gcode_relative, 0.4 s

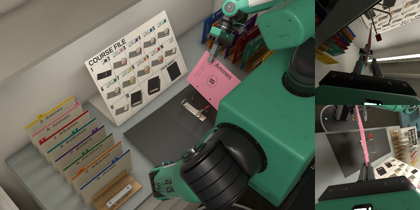R 484 -317 1029, -14 66 -74, 15 75 64, 2. L 304 -216 952, 84 -44 32, 15 75 64, 28. Base. Camera -86 574 2086, 42 -43 -79, -72 -70 0

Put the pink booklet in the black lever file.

T1 G91 G1 X0.3 Y-0.2 Z-0.2 A0.0 B0.0 C0.0 S0.0
T2 G91 G1 X35.7 Y-20.7 Z15.3 A0.3 B0.6 C0.4 S0.0
